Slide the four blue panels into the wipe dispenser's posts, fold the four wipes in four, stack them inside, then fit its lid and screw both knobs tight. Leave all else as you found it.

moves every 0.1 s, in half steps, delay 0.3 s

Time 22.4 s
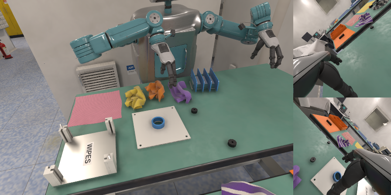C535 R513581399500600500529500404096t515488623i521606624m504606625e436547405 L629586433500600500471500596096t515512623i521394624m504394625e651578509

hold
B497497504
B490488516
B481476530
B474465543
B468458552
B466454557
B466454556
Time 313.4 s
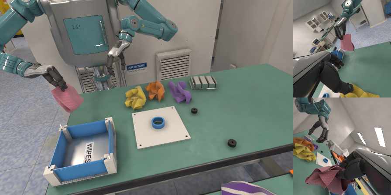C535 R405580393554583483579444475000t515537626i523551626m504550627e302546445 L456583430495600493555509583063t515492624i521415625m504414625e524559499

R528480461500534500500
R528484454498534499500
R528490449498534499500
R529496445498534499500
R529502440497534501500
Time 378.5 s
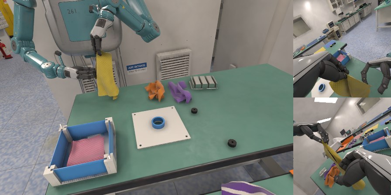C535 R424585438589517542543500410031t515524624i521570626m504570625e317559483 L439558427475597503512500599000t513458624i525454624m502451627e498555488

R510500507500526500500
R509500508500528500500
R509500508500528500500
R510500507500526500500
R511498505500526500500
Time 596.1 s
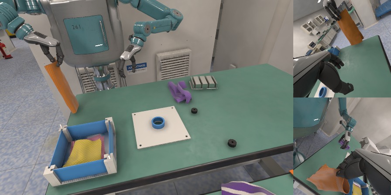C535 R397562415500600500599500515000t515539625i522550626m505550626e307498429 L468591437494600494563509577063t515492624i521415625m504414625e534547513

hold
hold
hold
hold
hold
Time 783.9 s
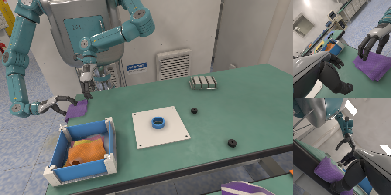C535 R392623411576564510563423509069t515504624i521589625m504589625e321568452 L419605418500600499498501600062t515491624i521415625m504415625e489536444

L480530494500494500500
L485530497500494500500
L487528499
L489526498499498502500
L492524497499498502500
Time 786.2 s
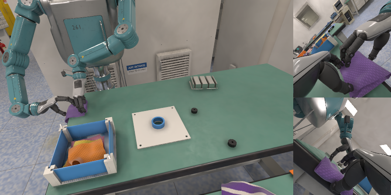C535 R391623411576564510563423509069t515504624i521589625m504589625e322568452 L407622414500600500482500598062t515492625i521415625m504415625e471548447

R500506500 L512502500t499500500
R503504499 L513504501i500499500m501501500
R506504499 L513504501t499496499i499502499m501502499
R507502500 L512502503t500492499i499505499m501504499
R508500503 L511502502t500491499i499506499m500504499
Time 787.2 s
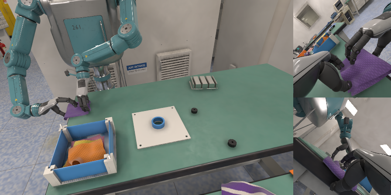C535 R392625411576564510563423509069t515504624i521589625m504589625e324569451 L411622415500600500481500598049t516484624i521420625m504420625e475548447

Lt500500501
R500498500
Lt500502500i500499500m500498500
R500496500 Lt500506500i500496500m500494500
R500492500502500501500 Lt499508500i500494500m500492500
R500488500 Lt500507500i500494500
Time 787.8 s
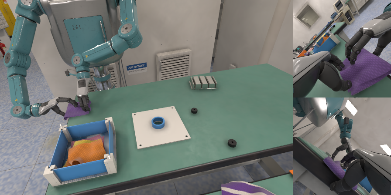C535 R392625411576564510563423509069t515504624i521589625m504589625e324569451 L412622415500600500481500598046t516483624i521422625m504423625e476548447

R502486501 Lt500506500i500495500
R500484500499500502500 Lt500504500
R500484500 Lt500503500
R499486502
R500488500 L498500499
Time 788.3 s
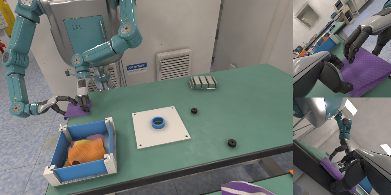C535 R392623411576564511564423508069t515504624i521589625m504589625e321568452 L412622415500600500481500598060t515491624i521415625m504416625e476548447

R502488501 L496500500i500499501
R500492500 L494502498
R498496499 L491502499t500500501
L491502499t500499500i501500500
R501498498 L491502499t500496500m500501500
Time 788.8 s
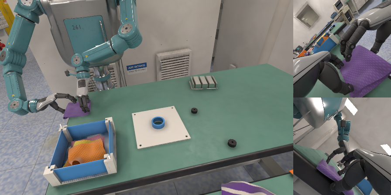C535 R392619411575565511564424509069t515504624i521589625m504589625e317567453 L411622415500600500481500598063t515493624i521414625m504415625e475548447

L492502497t501491500i500504500m500503500
R500498500 L494502498t501486499i500508500m500504500
Lm500504500
Lt500493499m500504500
Li500504499m500505500
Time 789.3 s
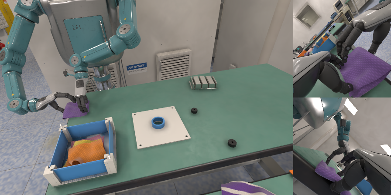C535 R392618411576565510564424509069t515504624i521589625m504589625e317567453 L409622414500600500481500598060t515490624i521414626m504416625e473548447

hold
Lt500501501m500503500
Li500501500m500502500
hold
Lm500502500
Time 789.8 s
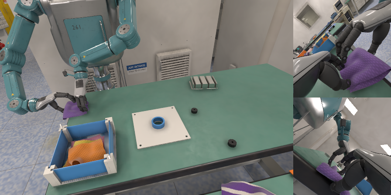C535 R392618411576565510564424509069t515504624i521589625m504589625e317566453 L409622414500600500481500598041t516479624i521422625m504423625e473548447

Rt500502500i500497500m500498500 Li500501500
Rt500505500i500494500m500495500
R498500499t500505500
R496502500t500505500i500494500m500495500
R496502500t500505500i500495500m500495500
R496504500i500495500m500495500
R496504500t500504500i500495500m500495500
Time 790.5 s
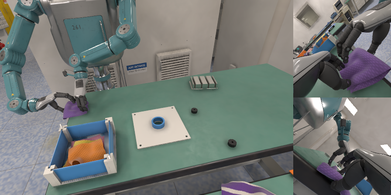C535 R392618411576565511564424509060t515508624i521584625m504584625e317566453 L409622414500600500481500598040t516479624i521423625m504426625e473548447

R496502500t500504500i500495500m500495500 L502500501
R497502498t500504500i500495500m500495500 L502496501
R496504500t500504500i500495500m500495500 L504490500
R497504501t500504500i500495500m500495500 L507484500
R496502500t500504500i500496500m500495500 L512478503t500502500m500498501
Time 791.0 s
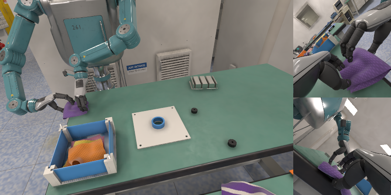C535 R391619411576565510564424509047t515514624i521576625m504577625e317567453 L409622414500600500481500598040t516480624i521423625m504426625e473548447

R496502500t500504500i500496500m500495500 L517474504500502500500t500508500i500495501m500492501
R496502500t500505500i500496500m500495500 L522476507498504499500t500511500i500491500m500489500
Rt500505500i500496500m500495500 L516486505i500492500
Rt500505500i500496500m500495500 L505496503500502500500
Rt500505500i500496500m500495500 L500500500
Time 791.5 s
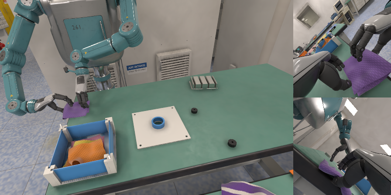C535 R390619411576565510564424509034t515520624i521569625m504569625e317567453 L412616415500600500482500598047t515484625i521421626m504422626e477546446

Rt500505500i500496500m500495500
Rt500505500i500495500m500495500
Rt500505500i500495500m500495500
Rt500505500i500495500m500495500
Rt500505500i500495500m500494500
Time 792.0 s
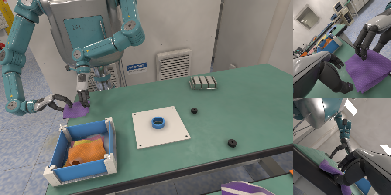C535 R390620411576565510564424509020t516527625i521563625m504561625e317567453 L413615416500600499484501599061t515491625i521415625m504415625e479545446

Rt499505500i500495500m500494500
Rt499505500i500495500m500494500
Rt500505500i500495500m500494500
Rt500506500i500494500m500494500
Rt500506499i500494499
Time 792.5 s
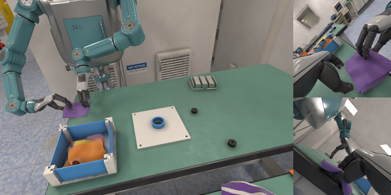C535 R390620411576565510564424509005t515534625i521556626m504553626e317567453 L413615416500600499484501599061t515491625i521415625m504415625e479545446

Rt500507499i500494498
Rt501509497m501495497
Rt501516495i499491497m501493496
Rt502523492i498487495m501491495
Rt502523492i498486494m501491495
Rt502523491
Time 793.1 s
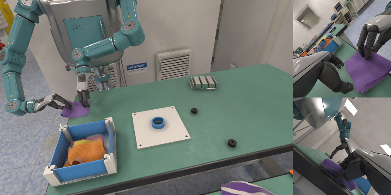C535 R390620411576565510564424509000t515536626i521551626m504549627e317567453 L413615416500600499484501599061t515491625i521415625m504415625e479545446

Ri500486494
hold
hold
Ri495488495
hold
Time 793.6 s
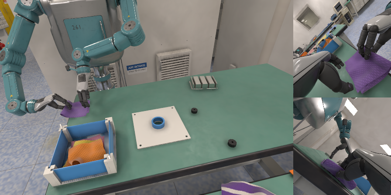C535 R390620411576565511564424509000t515537625i521551626m505550627e317567453 L413615416500600499484501599061t515491625i521415625m504415625e479545446

L502498501
R496502500 L508494503500502500500
R492504497 L517488506498506499500
R494504498 L530482512497510501500
R496504500 L542474516497512501500
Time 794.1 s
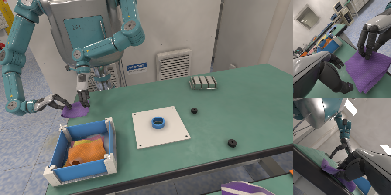C535 R390620411576565511564424509000t512538625i521549625m505550627e317567453 L413615416500600499484501599061t515491625i521415625m504415625e479545446

L553466518497514501500
R497502498 L558464521498516499500e571460508
R496502500 L561462520498518499500e573456512
R496504500 L561464520498518499500e577458521
R497504501 L561466523497520501500e579460529
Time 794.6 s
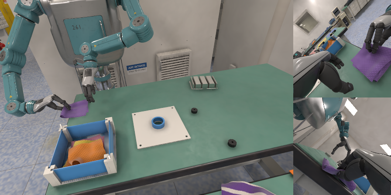C535 R388620411576565511564424509000t512538625i521549625m505550627e317567452 L422609419500600497493503600061t515491625i521415625m504415625e491541447

R497502501 L563470524497522501500e580458538
L566474526498524499500e581458548
R498502499 L566476526498526499500e581456559
R500502500 L565478528500526500500e579458570
L564480530499526502500e574454577
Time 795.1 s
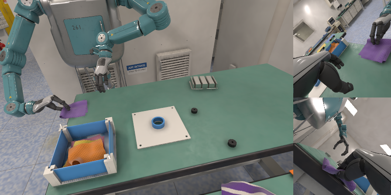C535 R387621411576565510564424509000t512538625i521549625m505551627e318567452 L439600425499600494511506599061t515491625i521415625m504415625e512530454

L566480531499526502500e569456588
L565480528500526500500e561466597
L557482525500524500500e551478597
L546484520499520502500e534490587
L532488513499512502500e520494561
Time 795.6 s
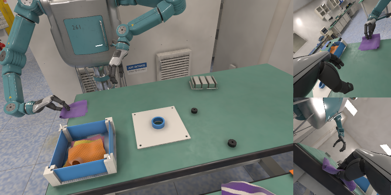C535 R387621410576565511564424509000t512538625i521549625m505551627e318567452 L456594432497600493534508594061t515491625i521415625m504415625e532518473

L521494509500508500500e510494535
Le505498515
hold
L501500498
hold
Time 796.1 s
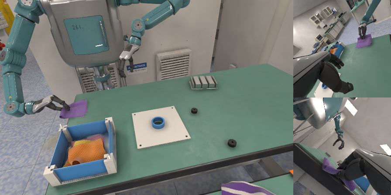C535 R387621411576565510564424509000t512538625i521549625m505551627e318567452 L467590437495600492548509587061t515491625i521415625m504415625e541515492

R500500500
R502496501
R504490500499500502500
R504480500500502504500
R507472500498502506500
R509464501498502506500
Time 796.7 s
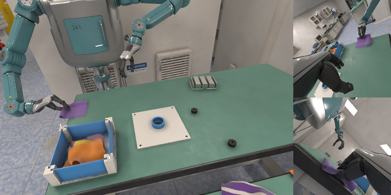C535 R387621411575565510564424509000t512538625i521549625m505551627e317567452 L467590437496600493549508587061t515491625i521415625m504415625e541515493

R512458500499502509500
R512452496499504509500
R514448493499504509500
R516444489498506511500
R519440486500506512500
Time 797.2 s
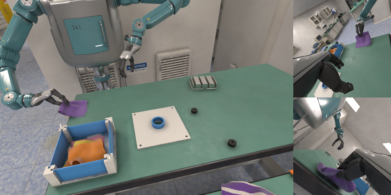C535 R389612411571570508570429508000t512538625i521549625m505551627e309563454 L467590437496600493549508587061t515491625i521415625m504415625e541515493

R520436484500508512500
R519436481500508512500
R520440480500510512500
R522444476501514510500
R525450473500520507500
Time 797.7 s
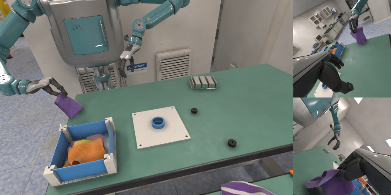C535 R394597407563577504577437504000t512538625i521549625m505551627e302554452 L467590437496600493549508587061t515491625i521415625m504415625e541515493

R527458470500524504500
R531464467499530502500
R530470465500534500500
R530472465500534500500
R532472466500532500500
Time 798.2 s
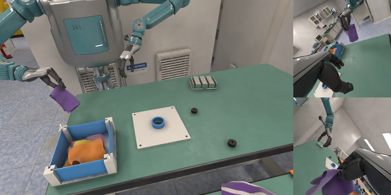C535 R400584399557582494581443491000t512538625i521549625m505551627e299545446 L467590437496600493549508587061t515491625i521415625m504415625e541515493

R526476474500524500500
R519480481499518497500
R511486483501516498500
R509488482500516500500
R515486476499520502500
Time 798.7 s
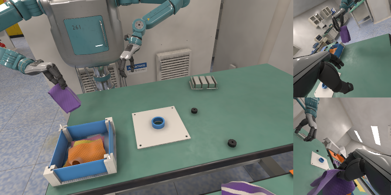C535 R408577391554582479576442470000t512538625i521549625m505551627e301530436 L467590437496600493549508587061t515491625i521415625m504415625e541515493

R526482467499528502500
R531482456499534502500
R533486450499536502500
R535492442500536500500
R539498437498534499500
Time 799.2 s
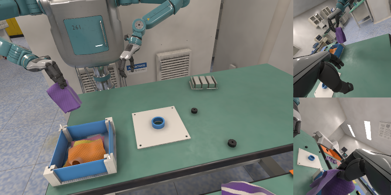C535 R413572383549581468568442456000t512538625i521549625m505551627e311512426 L467590437496600493549508587061t515491625i521415625m504415625e541515493

R542502435498534499500
R542502435498536499500
R542502432497536498500
R542504432497536498500e587520487
R542504432498536499500e593520493
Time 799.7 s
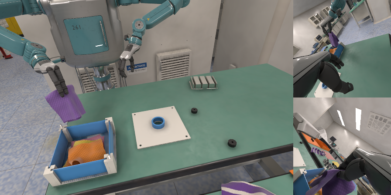C535 R422571367537581454550441437000t512538625i521549625m505551627e329508418 L467590437496600493549508587061t515491625i521415625m504415625e541515493

R545502431497534498500e588534500
R541504436497532498500e585548505
R534508443498530499500e581542512
R528504454498524499500
R520502470498516499500
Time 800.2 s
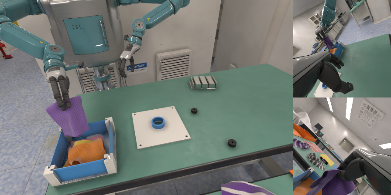C535 R432572348521579443527439426000t512538625i521549625m505551627e352513415 L467590437496600493549508587061t515491625i521415625m504415625e541515493

R513502484499508497500
hold
hold
hold
hold
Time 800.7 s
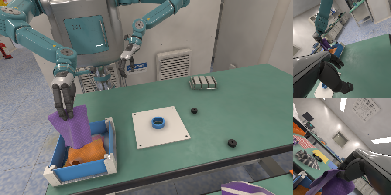C535 R437573339512579440515438423000t512538625i521549625m505551627e367521418 L467590437496600493549508587061t515491625i521415625m504415625e541515493

hold
hold
hold
hold
hold
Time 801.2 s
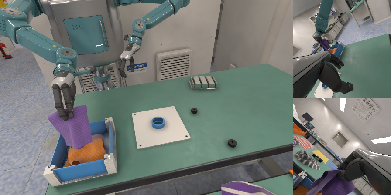C535 R437573339512579439515438423000t512538625i521549625m505551627e367521418 L467590437496600493549508587061t515491625i521415625m504415625e541515493

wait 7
R500498500 L500502500e501510506
L500508500e502524511
Re497500493 L500514500e503536514
R500498500e495502492 L500520500e503544514
Re490506489 L500528500e503550514
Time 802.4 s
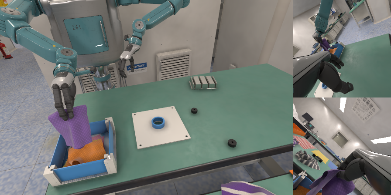C535 R437573339512579439515438423000t512538625i521549625m505551627e367521418 L467591437496600493549508587061t515491625i521415625m504415625e541516493

Re490510486 L500534500e502554511
Re488512485 L500538500e503556509
Re488512485 L500538500e502556508
Re490512486 L500540500e502556508
Re490514486 L500542500e501554506
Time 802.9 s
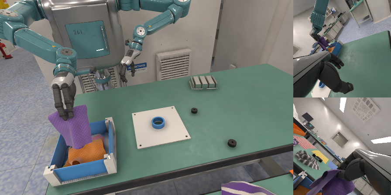C535 R437573339512579439515438423000t512538625i521549625m505551627e365522416 L467598437496600493549508587061t515491625i521415625m504415625e542527496

Re490514486 L500542500e501554506
Re492514487 L500538500e501552506
Re492514487 L500534500e501558510
R500500500e492514487 L501532498e499562513
Re495512490 L501530498502500501500e500548507
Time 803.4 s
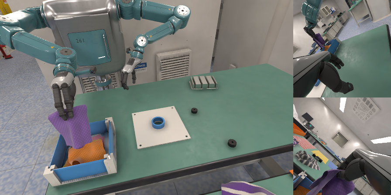C535 R437573339512579440515438423000t512538625i521549625m505551627e362526412 L467609437496600493549508587061t515491625i521415625m504415625e542542498

R501500498 L501522498e500526500
L500514500e499512497
L500506500e498506499
hold
hold
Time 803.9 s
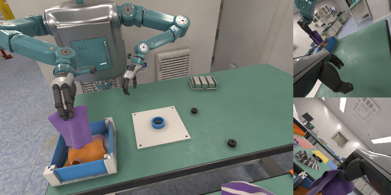C535 R437573339512579439515438423000t512538625i521549625m505551627e360529409 L467616437495600494549508587061t515491625i521415625m504415625e542555500

hold
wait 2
R499502502502500501500
R498502506504500500500
R497500508508500503500
R498500511512500503500
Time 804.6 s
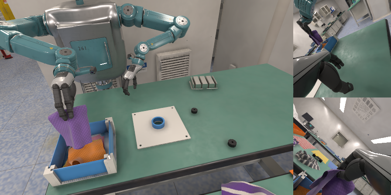C535 R437573339512579439515438423000t512538625i521549625m505551627e360529409 L467616437495600494549508587061t515491625i521415625m504415625e542555500

R497502515517498504500
R496502517518496505500
R496502517518498505500
R496502517518498505500
R496502517518498505500
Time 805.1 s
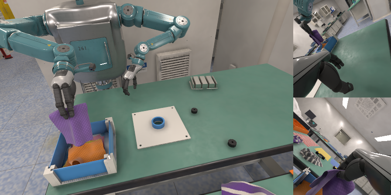C535 R436573341511584447516446418000t512538625i521549625m505551627e359527409 L467616437495600494549508587061t515491625i521415625m504415625e542555500

R495502516518498505500
R494504517518498505500
R496502517519496503500
R498502518519496503500e499486502
R496504517518498505500
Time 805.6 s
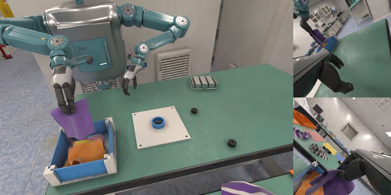C535 R435574346508592462520461410000t512538625i521549625m505551627e357524409 L467616437495600494549508587061t515491625i521415625m504415625e542555500

R496504514517498506500
R497502512514498504500
R497500508511500502500
R498500506507500500500
hold
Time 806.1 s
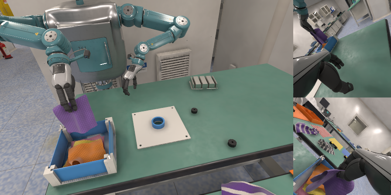C535 R434575351505597478524477406000t512538625i521549625m505551627e357522410 L467616437495600494549508587061t515491625i521415625m504415625e542555500

R499502502502500501500
hold
hold
hold
hold
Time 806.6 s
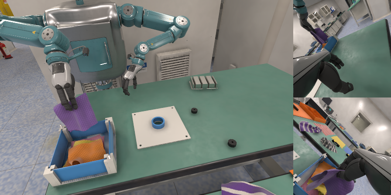C535 R433575353504599483525483405000t512538625i521549625m505551627e356521410 L467616437495600494549508587061t515491625i521415625m504415625e542555500

hold
hold
hold
hold
hold
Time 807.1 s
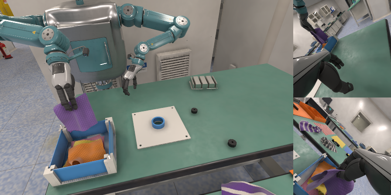C535 R433576353504599483525483405000t512538625i521549625m505551627e356521410 L467616437495600494549508587061t515491625i521415625m504415625e542555500

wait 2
R500498504
R498496511
R497494519
R497492527503500499500
R495490533504498500500
R494490539
R494494539503500502500e488482504
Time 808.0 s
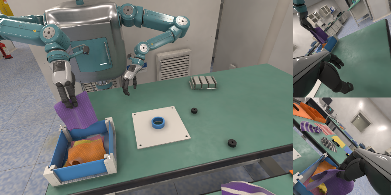C535 R433575356504599483525483405000t512538625i521549625m505551627e355521410 L467616437495600494549508587061t515491625i521415625m504415625e542555500

R495496537506500502500
R493502536
R493506533504500500500
R493510529503500502500
R496516524504500500500
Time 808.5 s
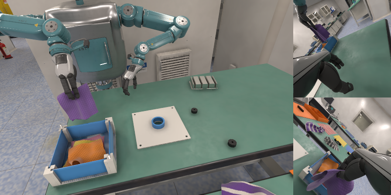C535 R431573366504599487526487404000t512538625i521549625m505551627e352517410 L467616437495600494549508587061t515491625i521415625m504415625e542555500

R497524515504500500500
R499528509503500502500
R500532504503500502500
R501534503503500502500e504512498
R500534500504500500500e504512498
